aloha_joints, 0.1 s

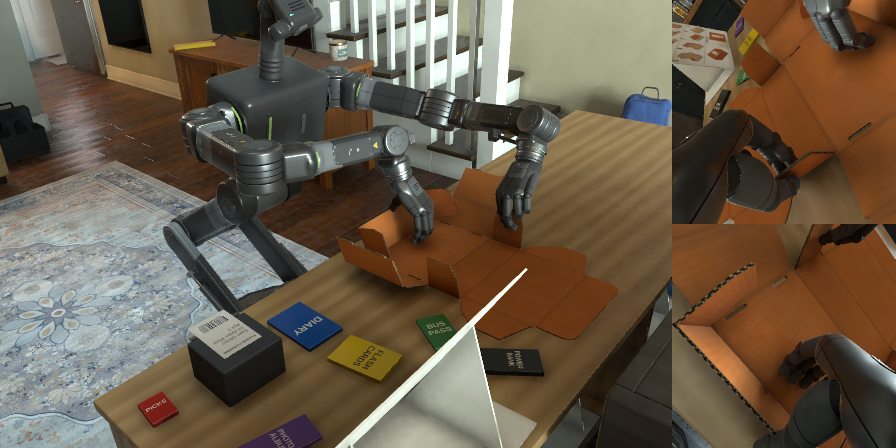R joints 107 19 -95 97 77 -78 65, 507 5 26, -31 -8 -95, 91 25 -32, 69, tips 15 -5 124, 21 79 124, 4 78 125, -12 78 122, -28 80 109. L joints 97 13 -59 31 96 -83 -79, 707 126 56, 14 0 -99, 0 100 0, 4, tips 15 -35 124, 24 -54 126, 6 -54 126, -10 -41 66, -22 -39 60. Torso joints 142. Base. Camera 1282 -980 728, -63 61 -48, 72 69 -6
[1.687, 0.234, -1.030, 0.537, 1.667, -1.448, -1.373, 0.04, 0.015, -0.035, 0.124, 0.024, -0.054, 0.126, 0.006, -0.054, 0.126, -0.010, -0.041, 0.066, -0.022, -0.039, 0.060, 1.875, 0.334, -1.652, 1.698, 1.344, -1.359, 1.138, 0.71, 0.015, -0.005, 0.124, 0.021, 0.079, 0.124, 0.004, 0.078, 0.125, -0.012, 0.078, 0.122, -0.028, 0.080, 0.109, 0.142, 0.000, 0.000, 0.000]

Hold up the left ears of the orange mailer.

[1.690, 0.233, -1.030, 0.535, 1.668, -1.449, -1.373, 0.00, 0.015, -0.037, 0.124, 0.024, -0.051, 0.126, 0.006, -0.051, 0.125, -0.010, -0.041, 0.066, -0.021, -0.039, 0.060, 1.861, 0.317, -1.659, 1.657, 1.370, -1.370, 1.106, 0.34, 0.016, 0.028, 0.124, 0.021, 0.067, 0.124, 0.004, 0.070, 0.124, -0.012, 0.075, 0.122, -0.028, 0.077, 0.109, 0.142, 0.000, 0.000, 0.000]
